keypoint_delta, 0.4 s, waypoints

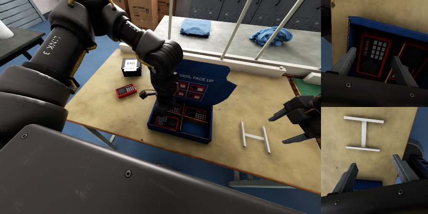R 414 376 160, -1 100 1, 6 1 -100, 72. L 12 480 274, -3 99 -10, 27 10 96, 72. Base. Head 17 56. Camera 547, 0 83 56, 100 0 0

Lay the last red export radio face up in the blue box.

R500500500 L463473522531500498460502515 B500500500
